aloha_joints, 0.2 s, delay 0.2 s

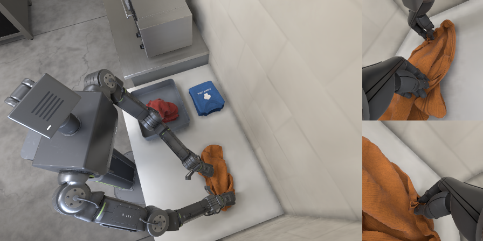R joints 49 17 -80 37 55 -15 15, 640 -150 32, 10 4 -99, 94 33 11, 0, tips 13 32 105, 18 44 106, 3 44 107, -11 39 103, -23 40 92. L joints 26 -1 -50 62 -4 -51 42, 525 -43 39, -1 0 -100, -98 22 1, 0, tips 15 -43 104, 19 -50 108, 5 -26 98, -10 -38 102, -23 -40 92. Torso joints 898. Base. Camera 450 -215 1208, -7 39 -92, 100 6 -5
[0.455, -0.020, -0.876, 1.084, -0.078, -0.886, 0.726, 0.00, 0.015, -0.043, 0.104, 0.019, -0.050, 0.108, 0.005, -0.026, 0.098, -0.010, -0.038, 0.102, -0.023, -0.040, 0.092, 0.858, 0.291, -1.403, 0.643, 0.962, -0.257, 0.256, 0.00, 0.013, 0.032, 0.105, 0.018, 0.044, 0.106, 0.003, 0.044, 0.107, -0.011, 0.039, 0.103, -0.023, 0.040, 0.092, 0.898, 0.000, 0.000, 0.000]

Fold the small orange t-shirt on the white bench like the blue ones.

[0.445, -0.001, -0.874, 1.138, -0.082, -0.908, 0.726, 0.00, 0.021, -0.086, 0.067, 0.014, -0.014, 0.087, 0.005, -0.026, 0.097, -0.010, -0.038, 0.102, -0.023, -0.041, 0.092, 0.849, 0.329, -1.368, 0.724, 0.854, -0.289, 0.341, 0.00, 0.021, 0.081, 0.067, 0.015, 0.013, 0.087, 0.005, 0.026, 0.095, -0.011, 0.039, 0.102, -0.023, 0.041, 0.092, 0.898, 0.000, 0.000, 0.000]
